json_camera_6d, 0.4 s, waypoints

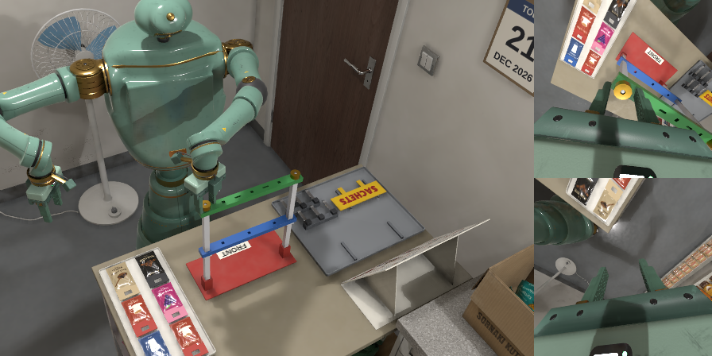R -593 87 1553, -6 71 70, -16 68 -71, 55. L -167 71 1535, -6 71 70, 63 -52 58, 41. Base. Camera 1543, 7 -71 -70
{"right": {"position": [-0.593, 0.087, 1.553], "rotation": [0.985, 0.155, -0.072, -0.159, 0.684, -0.712], "gripper": 0.055}, "left": {"position": [-0.167, 0.071, 1.535], "rotation": [-0.777, -0.473, 0.416, 0.627, -0.517, 0.583], "gripper": 0.041}, "base": [0.000, 0.000, 0.000]}

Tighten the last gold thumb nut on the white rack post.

{"right": {"position": [-0.593, 0.088, 1.554], "rotation": [0.985, 0.155, -0.072, -0.159, 0.684, -0.712], "gripper": 0.055}, "left": {"position": [-0.167, 0.071, 1.535], "rotation": [-0.967, -0.215, 0.139, 0.249, -0.669, 0.700], "gripper": 0.033}, "base": [0.000, 0.000, 0.000]}
